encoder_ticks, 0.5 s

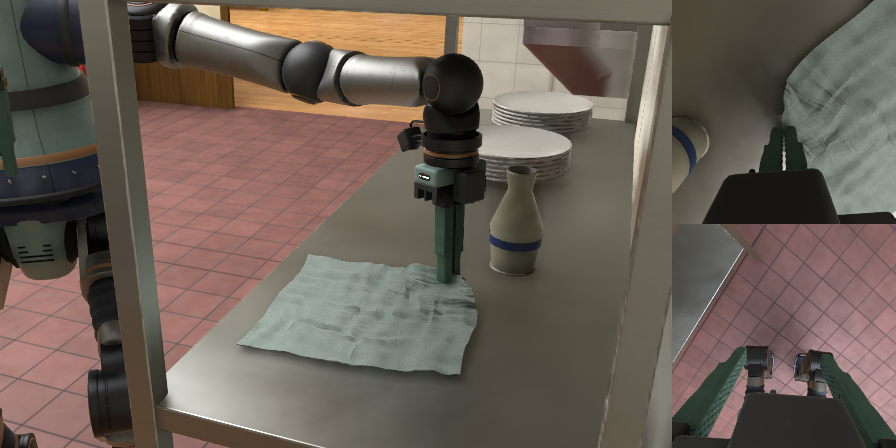R joints 103 3 -83 80 -78 100 -101, 408 43 173, 0 0 -100, 0 -100 0, 80. L joints 68 57 -45 43 63 -94 4, 492 588 29, 7 1 -100, 41 -91 2, 3. Torso joints 150. Camera 1262 288 432, -90 19 -38, 20 98 0
3224,2084,1108,2963,1160,3186,902,80,2822,2693,1533,2540,2768,974,2097,3,150

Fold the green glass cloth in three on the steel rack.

3224,2084,1107,2963,1160,3185,902,80,2829,2695,1532,2529,2768,998,1971,5,150
